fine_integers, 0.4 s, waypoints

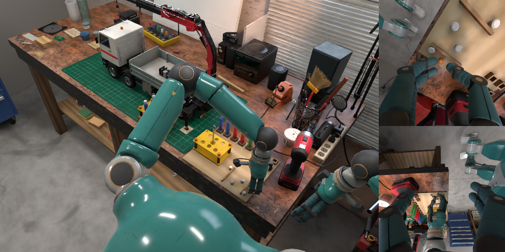R 360 -191 989, 4 33 -94, -99 12 0, 110, tips 0 -64 146, 12 63 147, -12 63 147. L 415 -12 859, 0 1 -100, 89 46 1, 16, tips 0 17 145, 12 -16 147, -12 -16 147. Base. Camera -227 -184 1735, 60 41 -69, 57 -82 0
36043,-19134,98934,-18989,21505,3239,10980,0,-6382,14574,1151,6308,14680,-1152,6308,14680,41485,-1222,85887,-16330,-26785,-157,1604,0,1726,14548,1152,-1619,14708,-1151,-1558,14666,0,0,0

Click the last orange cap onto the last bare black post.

36137,-19187,98854,-18989,21504,3240,10991,0,-6405,14567,1152,6167,14789,-1152,6167,14789,41485,-1222,84887,-16409,-26741,-169,1680,0,1738,14625,1152,-1671,14715,-1152,-1513,14657,0,27,0
